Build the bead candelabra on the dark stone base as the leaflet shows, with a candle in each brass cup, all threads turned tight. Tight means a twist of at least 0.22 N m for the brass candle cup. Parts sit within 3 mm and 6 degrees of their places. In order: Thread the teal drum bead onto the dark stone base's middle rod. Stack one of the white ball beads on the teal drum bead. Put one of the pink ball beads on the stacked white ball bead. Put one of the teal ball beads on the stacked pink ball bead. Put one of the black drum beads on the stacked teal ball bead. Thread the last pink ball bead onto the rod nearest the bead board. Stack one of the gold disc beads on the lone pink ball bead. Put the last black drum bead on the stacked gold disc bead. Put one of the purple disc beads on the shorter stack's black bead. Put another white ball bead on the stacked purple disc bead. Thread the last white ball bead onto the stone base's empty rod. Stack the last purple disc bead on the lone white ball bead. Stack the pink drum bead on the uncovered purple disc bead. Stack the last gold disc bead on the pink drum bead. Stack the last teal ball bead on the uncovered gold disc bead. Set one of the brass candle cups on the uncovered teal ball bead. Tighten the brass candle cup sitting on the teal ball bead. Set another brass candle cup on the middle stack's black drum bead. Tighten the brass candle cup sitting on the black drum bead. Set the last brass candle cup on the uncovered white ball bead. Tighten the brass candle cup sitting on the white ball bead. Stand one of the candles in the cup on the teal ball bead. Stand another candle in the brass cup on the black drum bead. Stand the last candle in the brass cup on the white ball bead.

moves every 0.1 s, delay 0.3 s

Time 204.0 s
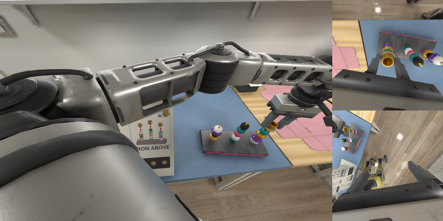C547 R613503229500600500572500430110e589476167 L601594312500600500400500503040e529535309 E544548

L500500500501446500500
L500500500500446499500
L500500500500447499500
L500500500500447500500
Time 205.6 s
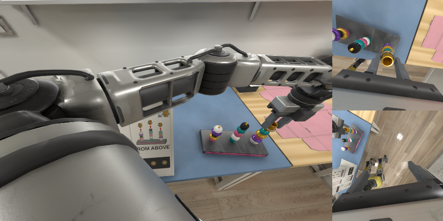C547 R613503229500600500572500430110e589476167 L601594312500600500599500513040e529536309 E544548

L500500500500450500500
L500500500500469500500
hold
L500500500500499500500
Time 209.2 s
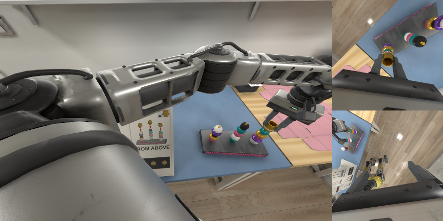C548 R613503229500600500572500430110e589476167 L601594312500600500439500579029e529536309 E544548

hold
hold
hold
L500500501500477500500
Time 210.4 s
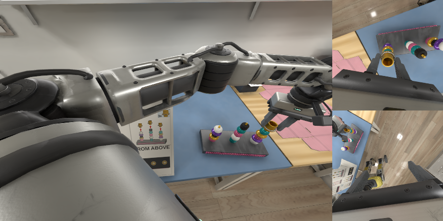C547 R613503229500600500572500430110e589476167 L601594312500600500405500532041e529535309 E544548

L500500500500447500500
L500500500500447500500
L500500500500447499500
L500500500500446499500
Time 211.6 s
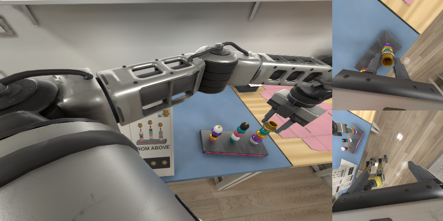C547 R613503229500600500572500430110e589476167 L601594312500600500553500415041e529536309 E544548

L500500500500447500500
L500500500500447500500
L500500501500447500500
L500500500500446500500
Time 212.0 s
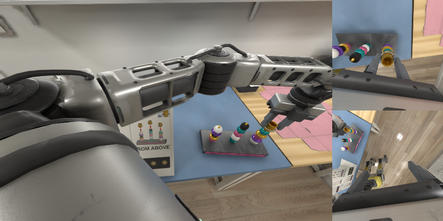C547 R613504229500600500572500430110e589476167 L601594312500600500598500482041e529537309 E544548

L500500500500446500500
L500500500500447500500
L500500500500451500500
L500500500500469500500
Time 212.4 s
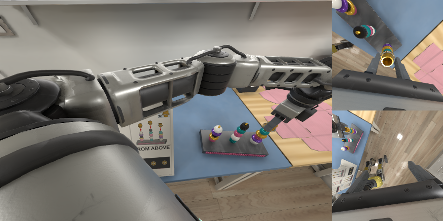C547 R613504229500600500572500430110e589476167 L601594312500600500580500560041e529537309 E544548

hold
hold
hold
L500500500500523500478
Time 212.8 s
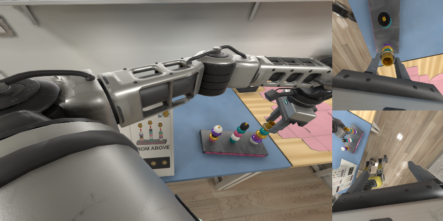C547 R613504229500600500572500430110e589476167 L601594312500600500534500594041e529537309 E544548

L500500500500546500500
L500500500500553500500
L500500501500553500500
L500500501500553500500
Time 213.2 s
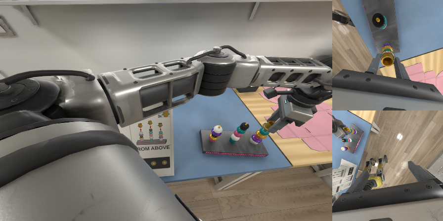C547 R613504229500600500572500430110e589476167 L601594312500600500556500583030e529537309 E544548

L500500501500553500500
L500500501500554500500
L500500501500554500500
L500500501500553500500
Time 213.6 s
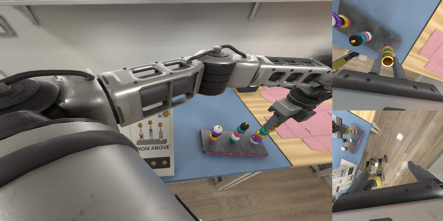C547 R613504229500600500572500430110e589476167 L601594312500600500599500516029e529537309 E544548

L501500501500553500500
L501500501500554500500
L501500501501554500500
L501500501501553500500
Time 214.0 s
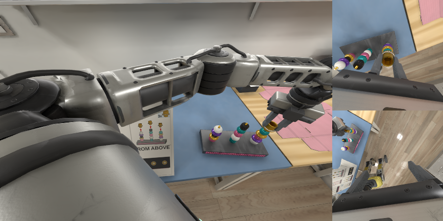C547 R613504229500600500572500430110e589476167 L601594312500600500579500439029e529537309 E544548

L501500501500553500500
L501500501500554500500
L501500500500554500500
L501500500500553500500
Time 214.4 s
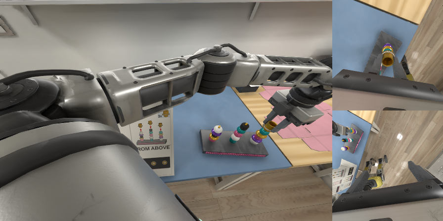C547 R613504229500600500572500430110e589476167 L601594312500600500509500400029e529537309 E544548

L501500500500553500500
L501500500500554500500
L501500500500554500500
L501500500500553500500
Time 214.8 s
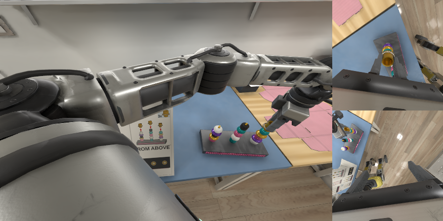C547 R613504229500600500572500430110e589476167 L601594312500600500433500426029e529536309 E544548

L501500500500553500500
L500500500500554500500
L500500500500554500500
L500500500500553500500
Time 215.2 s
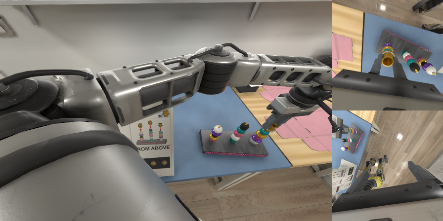C547 R613504229500600500572500430110e589476167 L601595312500600500400500498029e529536309 E544548

L500500500500553500500
L500500500500554500500
L500500500500550500511
L500500500500531500500
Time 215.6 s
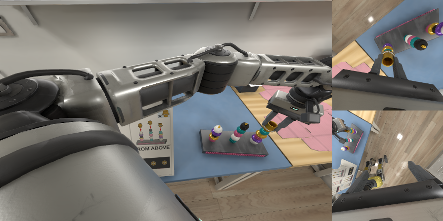C547 R613504229500600500572500430110e589476167 L601595312500600500431500572029e529536309 E544548

hold
hold
hold
hold
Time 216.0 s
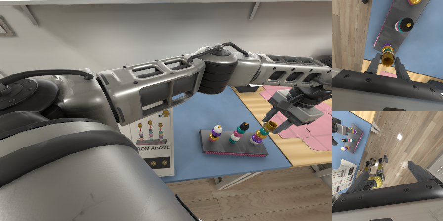C547 R613504229500600500572500430110e589476167 L601595312500600500482500598040e529536309 E544548

L500500500500477500500
L500500500500454500500
L500500500500447500500
L500500500500447500500
L500500500500447500500
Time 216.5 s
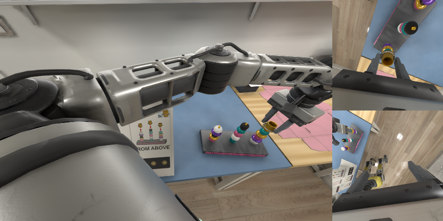C547 R613504229500600500572500430110e589476167 L601595312500600500459500591040e529536309 E544548

L500500500500446500500
L500500500500446500500
L500500499500447500500
L500500499500447500500
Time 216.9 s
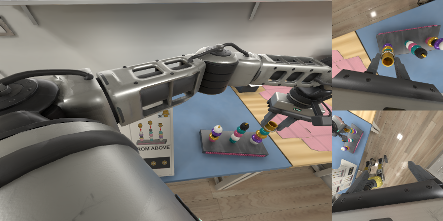C547 R613504229500600500572500430110e589476167 L601595312500600500405500532040e529536309 E544548

L500500500500447500500
L500500500500446500500
L500500500501446499500
L500500500501447499500
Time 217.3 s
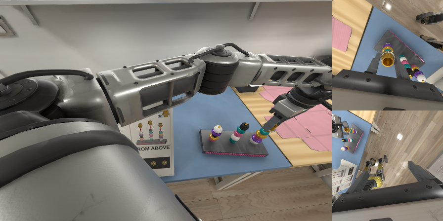C547 R613504229500600500572500430110e589476167 L601594312500600500412500453040e530536308 E544548

L500500500500447500500
L500500500500446500500
L500500500500446500500
L500500500500447500500
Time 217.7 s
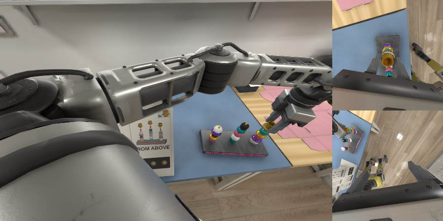C547 R613504229500600500572500430110e589476167 L601595312500600500475500403040e529536309 E544548

L500500500500447500500
L500500500500446499500
L500500500500446499500
L500500500500447500500
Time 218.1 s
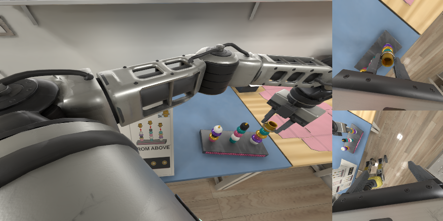C547 R613504229500600500572500430110e589476167 L601594312500600500554500416040e530536308 E544548

L500500500500447500500
L500500500500446500500
L500500500500446500500e501504499
L500500500500447500500
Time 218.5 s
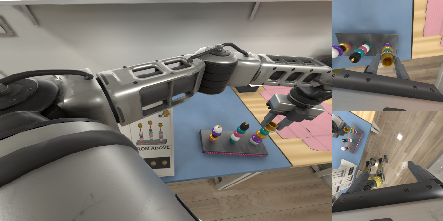C548 R613504229500600500572500430110e589476167 L601594312500600500598500482040e529536309 E544548

L499500500500447500500
L499500500500446500500
L500500500500450500500
L500500500500469500500
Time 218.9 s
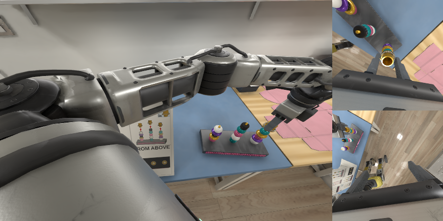C547 R613503229500600500572500430110e589476167 L601594312500600500580500560040e529537309 E544548

hold
hold
hold
L500500500500522500478
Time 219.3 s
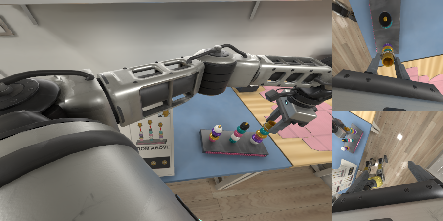C547 R613503229500600500572500430110e589476167 L601594312500600500533500594040e529537309 E544548

L500500500500543500500
L500500500500550500500
L500500500500551500500
L500500500500551500500
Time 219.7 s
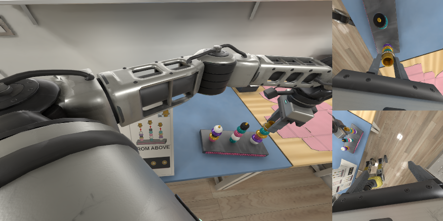C547 R613503229500600500572500430110e589476167 L601594312500600500554500584029e529537309 E544548

L500500500500551501500
L500500500500551501500
L500500500500551500500
L500500500500551500500
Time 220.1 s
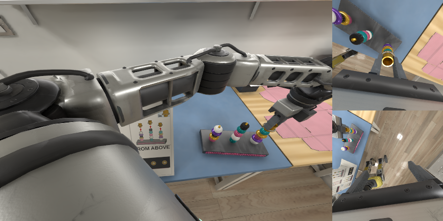C547 R613503229500600500572500430110e589476167 L601594312500600500597500522029e529536309 E544548

L500500500500551501500
L500500500501551501500
L501500500501551500500
L501500500500551500500
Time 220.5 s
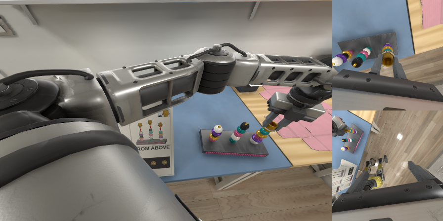C547 R613503229500600500572500430110e589476167 L601594312500600500585500447029e529536309 E544548

L501500500500551500500
L501500500501551500500
L501500500501551500500
L501500500500551500500
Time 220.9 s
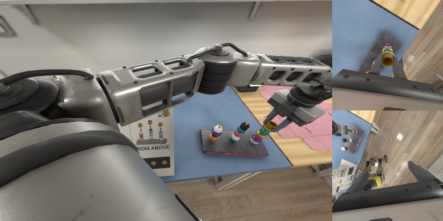C547 R613503229500600500572500430110e589476167 L601594312500600500523500403029e529536309 E544548

L501500500500551500500
L501500500500551500500
L501500500500551500500
L501500500500551500500
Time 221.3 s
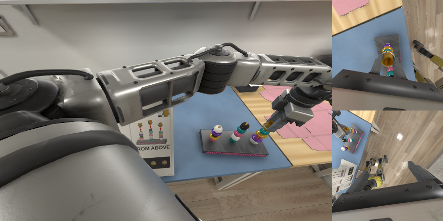C547 R613503229500600500572500430110e589476167 L601594312500600500447500415029e529536309 E544548

L500500500500551500500
L500500500500551500500
L500500500500551500500
L500500500500551500500
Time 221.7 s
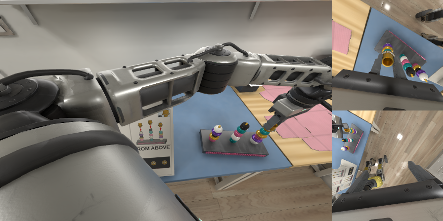C547 R613503229500600500572500430110e589476167 L601594312500600500403500477029e529536309 E544548

L500500500500547500500
L500500500500530500500
hold
hold
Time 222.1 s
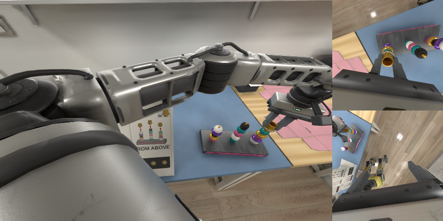C547 R613503229500600500572500430110e589476167 L601594312500600500414500550029e529536309 E544548

hold
L500500500500502500512
hold
hold
hold
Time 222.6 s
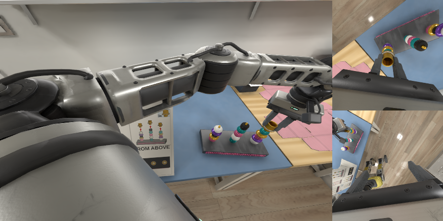C547 R613503229500600500572500430110e589476167 L601594312500600500423500563029e529536309 E544548

hold
hold
L499481500500496500500
L496464502500491500500
L486461508500486501500
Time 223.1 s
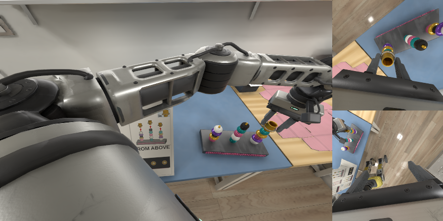C547 R613503229500600500572500430110e589476167 L601594312500600500424500565041e529536309 E544548

L476468513499483501500
L467482519499482500500
L461496523499481501500
L459504524498481501500
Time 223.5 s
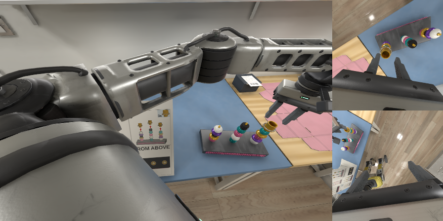C547 R613503229500600500572500430110e589476167 L598582313500600500416500554041e527529313 E544548

L460507523498482501500
L460508523499482501500
L459508523499481500500
L459508523498481500500
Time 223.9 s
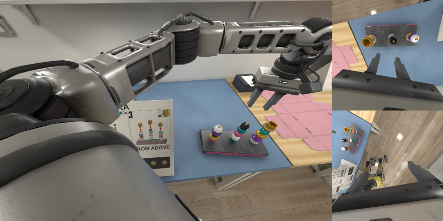C547 R613503229500600500572500430110e589476167 L582578323500600498404500528041e511528329 E544548

L460508523498482500500
L460508523499482501500
L460508523499482501500
L460507524499482500500
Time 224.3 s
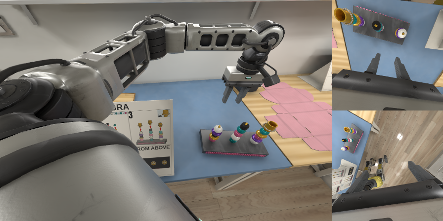C547 R613503229500600500572500430110e589476167 L564582333501600496400501500041e492530339 E544548

L460507524499481500500
L460507523499481500500
L460507523499482500500
L460507524499482500500
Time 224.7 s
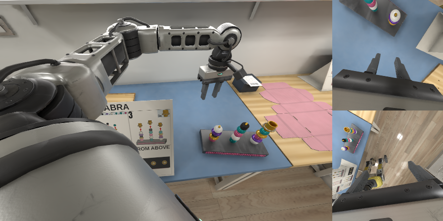C547 R613503229500600500572500430110e589476167 L546585344502600495404500472041e473532344 E544548

L460508524499482499500
L460508523499482499500
L460507523499481500500
L461507524499481500500
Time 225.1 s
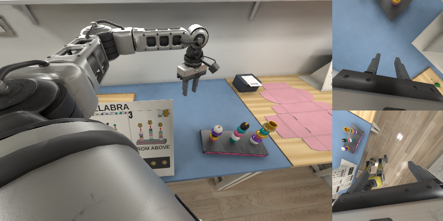C547 R613503229500600500572500430110e589476167 L528588354504600494416500445041e456534343 E544548

L460508524499482499500
L459507522500482499500
L459507521500482499500
L459507520500482499500
